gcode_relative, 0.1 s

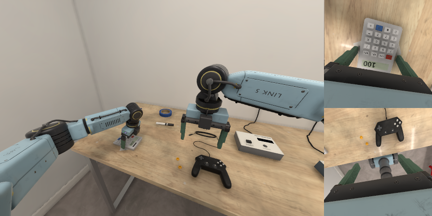R 422 9 215, 0 0 -100, 0 -100 0, 110. L 501 386 25, 0 27 -96, 100 0 0, 110. Camera 107 32 480, 84 32 -45, 35 -94 0

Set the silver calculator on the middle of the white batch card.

T2 G91 G1 X-0.4 Y-0.2 Z13.0
